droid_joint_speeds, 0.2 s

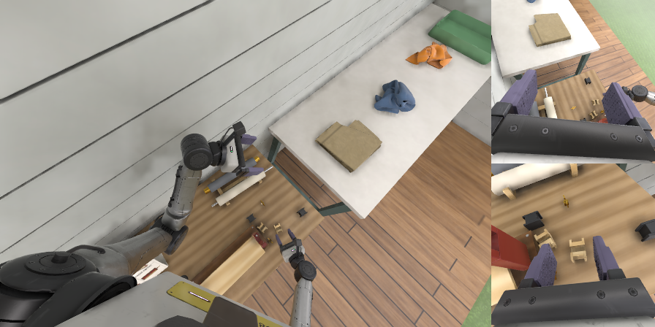R joints -27 -1 5 84 83 -41 72, 259 -157 98, 64 58 -50, 68 -74 0, 54. L joints 7 4 -9 133 47 -87 152, 424 71 511, 44 -76 -47, -86 -50 0, 94. Torso joints 618. Base. Camera 212 19 1001, 34 13 -93, 35 -94 0

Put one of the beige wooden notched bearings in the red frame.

[0.07, -0.04, 0.03, -0.16, 0.17, -0.05, -0.21, 0.43, 0.00, 0.00, 0.00, 0.00, 0.00, 0.00, 0.00, 0.00, -0.001, 0.000, 0.000, 0.00]
